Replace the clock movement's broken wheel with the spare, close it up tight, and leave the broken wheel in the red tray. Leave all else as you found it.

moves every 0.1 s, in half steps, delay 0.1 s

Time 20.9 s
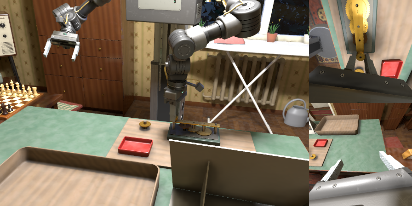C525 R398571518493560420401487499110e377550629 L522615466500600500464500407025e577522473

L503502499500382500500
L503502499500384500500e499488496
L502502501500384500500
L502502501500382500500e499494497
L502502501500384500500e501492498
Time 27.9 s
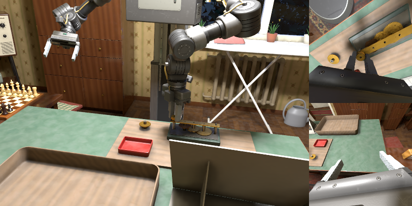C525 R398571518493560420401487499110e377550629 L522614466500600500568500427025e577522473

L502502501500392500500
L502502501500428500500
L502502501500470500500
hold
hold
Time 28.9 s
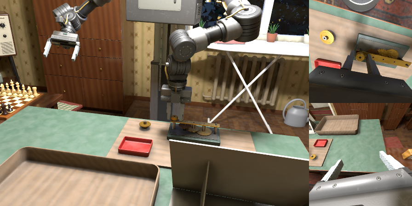C525 R398571518493560420401487499110e377550629 L523615466500600500597500477033e578525474

L499502502500612500500
L500502500500616500500e492472491
L500502500500616500500
L498500499500616500500
L500502500500616500500e490466491
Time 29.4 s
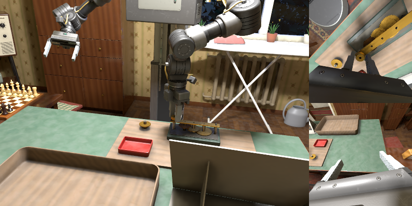C525 R398571518493560420401487499110e377550629 L523614466500600500535500406032e577519472

L500502500500616500500
L500502500500616500500
L500502500500616500500
L501502498500616500500
L502502501500618500500e487464494
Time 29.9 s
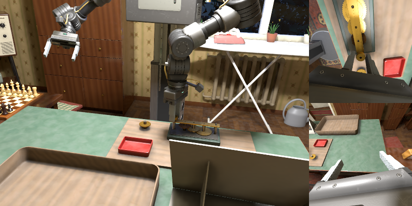C525 R398571518493560420401487499110e376550629 L523614466500600500438500421032e574513471

L500502500500616500500
L500500500500616500500
L500502500500616500500e490480497
L500502500500616500500e494488498
L500502500500616500500e504492499
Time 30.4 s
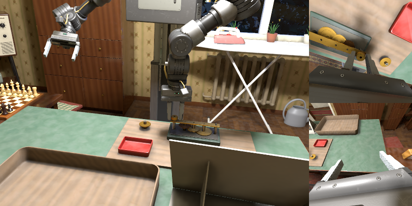C525 R398571518493560420401487499110e377550629 L523614466500600500401500512032e570507470

L500502500500616500500
L500502500500616500500e504492499
L500502500500616500500
L500502500500616500500e506502500
L500502500500618500500
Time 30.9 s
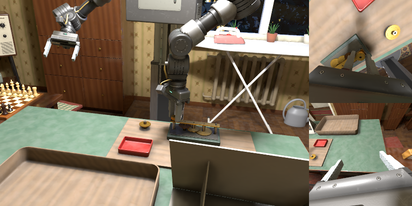C525 R398571518493560420401487499110e377550629 L523614466500600500459500591032e569506470

L502502501500616500500e504498499
L501502498500616500500e504494499
L500502500502616501500e504498499
L500502500500616500500
L500502500500608500487
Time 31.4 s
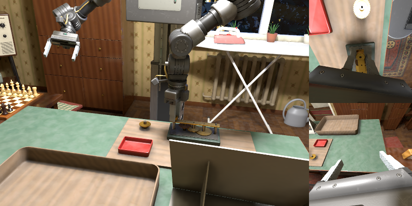C525 R398571518493560420401487499110e377550629 L523614466500600500557500582032e570506470

L500502500500566500500
L500502500500512500500
L502502501500458500500
L502502501500422500500
L502500501500398500493
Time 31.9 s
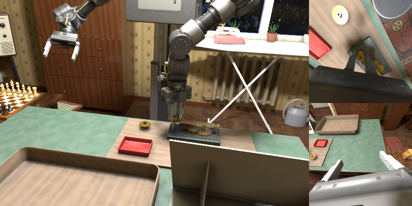C525 R398571518493560420401487499110e376550629 L523614466500600500583500555025e569505470

L502500501500390500504
L500500500500388500500
L500500500500386500500
L500500500500386500500
L500500500500386500500
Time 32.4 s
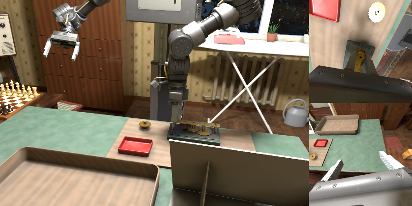C525 R398571518493560420401487499110e376550629 L523614466500600500504500600025e573511471

L500500500500388500500
L500498500500388500500
L500498500500386500500
L500498500500386500500e511510504
L500498500499388502500
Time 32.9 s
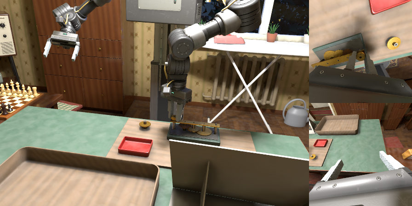C525 R398571518493560420401487499110e376550629 L523614466500600500418500558025e576518472

L500498500500388500500
L503498499500388500500e508500501
L503498499500386500500e501494498
L503498499500388500500e503496499
L503498499500388500500e501488496
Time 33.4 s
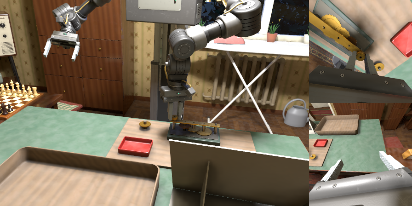C525 R398571518493560420401487499110e377550629 L522614466500600500407500463025e577521473

L503496499500386500500
L502496501500386500500e497492497
L502498501500388500500
L502502501501388498500e497490497
L502502501501388498500e497490497
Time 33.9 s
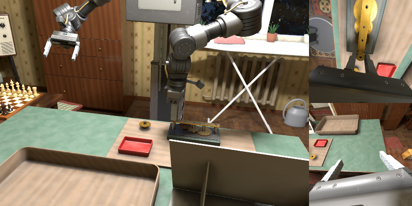C525 R398571518493560420401487499110e377550629 L523613466499600500481500402025e578521473

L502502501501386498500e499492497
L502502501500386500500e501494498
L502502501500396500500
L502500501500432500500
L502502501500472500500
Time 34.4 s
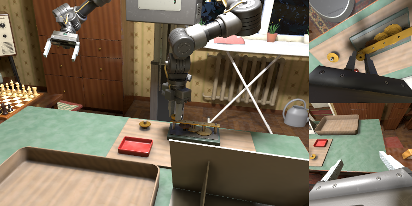C525 R398571518493560420401487499110e376550629 L523613466500600500570500429025e577521473

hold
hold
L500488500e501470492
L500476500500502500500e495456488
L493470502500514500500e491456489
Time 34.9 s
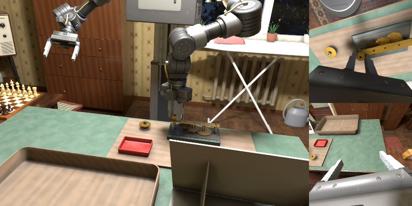C525 R398571518493560420401487499110e376550629 L523613466500600500579500438025e578520473

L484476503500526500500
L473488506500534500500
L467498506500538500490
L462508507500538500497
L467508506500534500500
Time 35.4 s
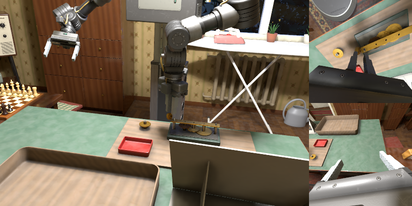C525 R398571518493560420401487499110e377551629 L518608467500600500563500423019e573514471

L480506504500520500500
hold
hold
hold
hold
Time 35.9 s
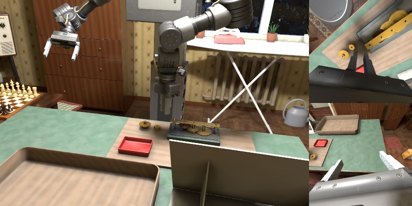C525 R398571518493560420401487499110e377550629 L513608468500600500550500414019e568514471

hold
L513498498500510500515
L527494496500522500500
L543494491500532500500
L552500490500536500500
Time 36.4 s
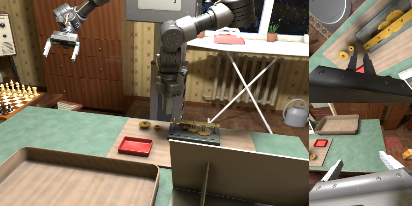C525 R397571518493560420401487499110e377550629 L516608468500600500544500410019e571514471

L556504489500538500500
L554504490500540500500
L554504490500540500500
L554506490500538500500
L554506490500538500500
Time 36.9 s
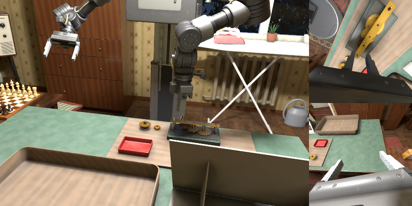C525 R398571518493560420401487499110e377550629 L529608465500600500512500401034e583511471

L554506490500538500500e543478503
L547518492500530500500
L536528493500522500500
L520526496
L507514498501504498500
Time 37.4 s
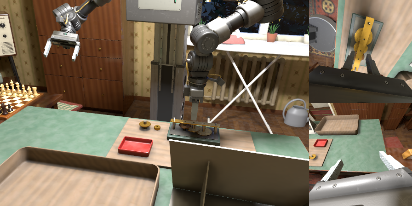C525 R398571518493560420401487499110e377550629 L541611463499600500483500401034e592510472

hold
L498502499500500500500
hold
hold
L502518501
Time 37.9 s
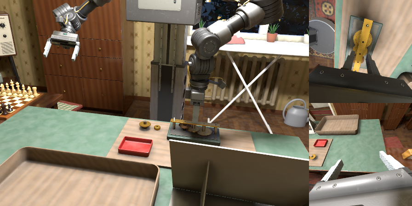C525 R398571518493560420401487499110e377550629 L542612463500600500482500402034e592510472

L502530501
L499528502
L500514500
hold
L500502500
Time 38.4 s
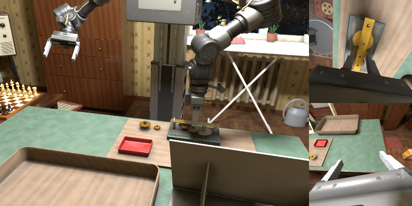C525 R398571518493560420401487499110e377550629 L542617463500600500482500402034e591513473

L500502500500500500480
hold
hold
hold
hold
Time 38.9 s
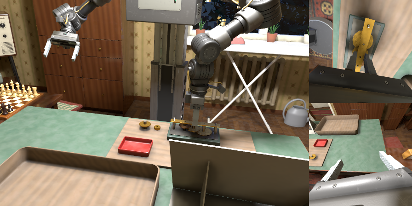C525 R398571518493560420401487499110e377550629 L542617463500600500482500402022e591513473

hold
hold
L500502500500500500490
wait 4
L500492500
L500482500
L500470500
L499466496
L495468471
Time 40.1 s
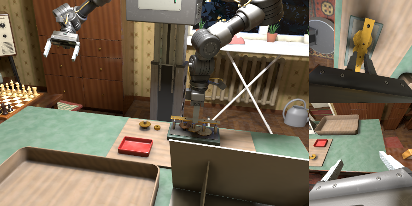C525 R398571518493560420401487499110e377550629 L542612463500600500482500402022e592511473

L489478442
L483494417
L482512408
L485542424e446518497
L491572451e447538502
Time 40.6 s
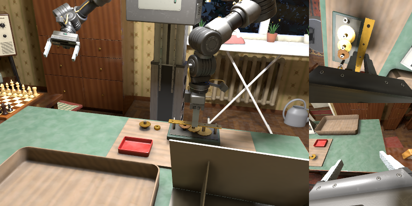C525 R398571518493560420401487499110e377550629 L539610445500600501482501402022e585509471

L497588476e459550510
L501586492e467552510
L502570501
L501550503
L500526500
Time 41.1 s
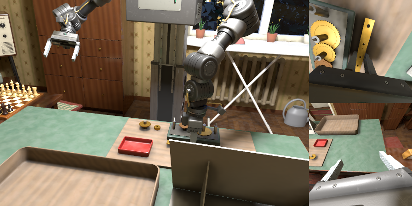C525 R398571518493560420401487499110e377550629 L538629441500600501482501402022e574521473

L500514500498500499512
hold
hold
hold
hold
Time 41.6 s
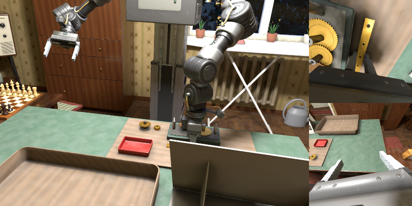C525 R398571518493560420401487499110e377550629 L538631441500600500482500402022e573524474

hold
hold
hold
L502478501498506499500
L500454500494514498500
L501444498485528493500
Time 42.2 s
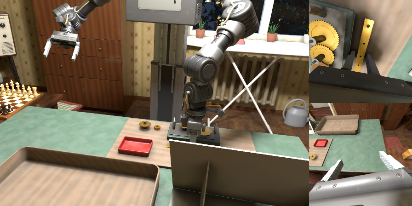C525 R398571518493560420401487499110e377550629 L538628441501600499479499402034e574522473

L499452502477544486500
L501456503473552485500
L499458502473554485500e509448490
L500460500473552485500e507446492
L499460504471552484500e512464495
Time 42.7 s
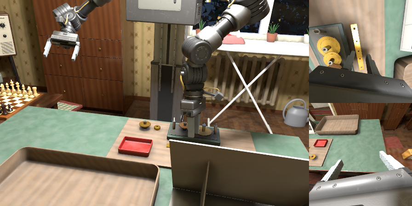C525 R398571518493560420401487499110e377550629 L538615441507597476442485420034e579510471

L499462510471552484500e523480499
L496464518473554485494
L493470527473554485500e518490502
L491480535472552482500e514508502
L489492541471552484500e521526507
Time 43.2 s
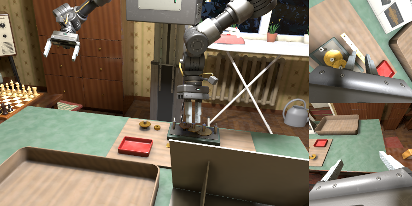C525 R398571518493560420401487499110e377550629 L537606446502587451411480460028e583505470

L489500541473552485500e527530509
L491506541473554485500e538532512
L489508541473552485500e548532515
L493508534478540489500e545518510
L495504522485528493500e524494504
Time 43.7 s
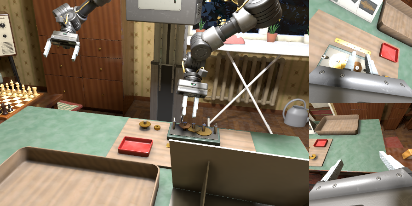C525 R398571518493560420401487499110e377550629 L534605456486574435401489508028e590513473

L493504515489522496500
L491506514490520497500
L493506516491520495500e487488496
L493510516491518495500e532530512
L498522518490518497500e555576531
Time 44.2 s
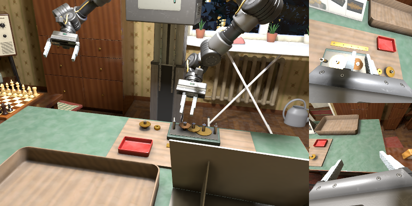C525 R397571518493560420401487499110e377550629 L532606460478569431404496527028e589510472

L501530515490516497500e542582533
L504524508492512499500e521560526
L497516501494506500500e512534514
Le508514507
hold
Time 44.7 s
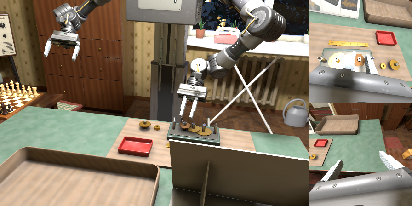C525 R398571518493560420401487499110e377550629 L533611463473566430407500537028e598526478

hold
hold
hold
L496526499e508516509
L496546499e513536519
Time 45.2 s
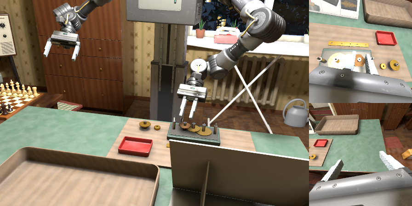C525 R398571518493560420401487499110e377550629 L533611463472566430407500537028e598527479

L500542500e515534520
L500520500e515518513
L500506500e511502506
L500504500e506496500
hold
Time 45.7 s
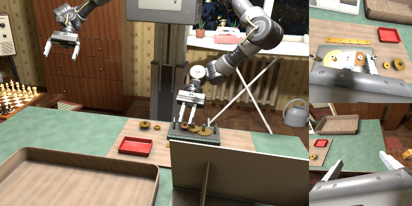C525 R398571518493560420401487499110e377551629 L532618463472566430407500537028e600534483

L500502500500502500479
hold
hold
hold
hold
hold
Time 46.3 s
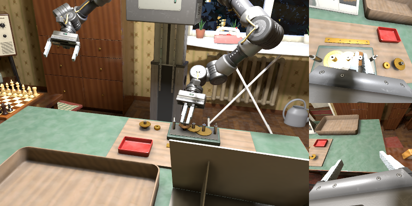C525 R398571518493560420401487499110e377551629 L532618463472566430407500537011e600534483

L500480500e518490502
L500458500e534484505
L500442500e547486511
L496442499e549490516
L473448485500504500500e538490512
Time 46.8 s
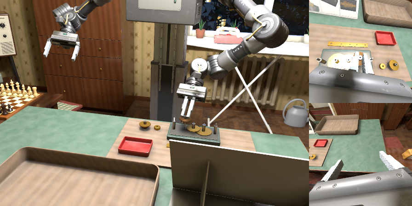C525 R398571518493560420401487499110e377551629 L532609463472566430407500537011e606533484

L449460471499508502500
L427482459500512500500
L415500451502514501500
L409510449502512501500
L409510449502512501500
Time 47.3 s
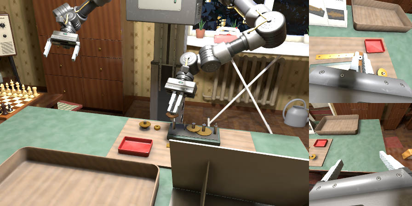C525 R398571518493560420401487499110e377551629 L516602453466566433411500545011e605532483

L409510451500512500500
L409510449500514500500
L411518450500514500500
L417528452500512500500
L437546467
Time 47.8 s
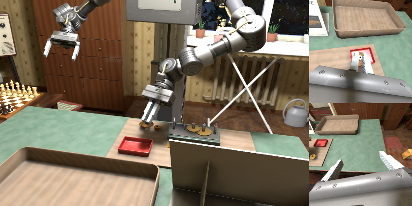C525 R398571518493560420401487499110e377550629 L493606441459566437416499554011e587535479

L463554479498504499500
L485542493
L497520497
L500506500
hold
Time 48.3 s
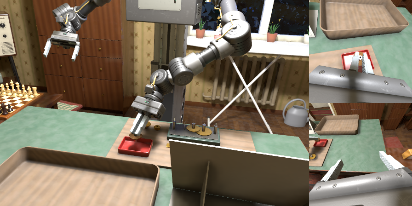C525 R398571518493560420401487499110e377550629 L486614437457566438417500556011e575539481

hold
L502502501
hold
L502512501
L500528500
L500538500
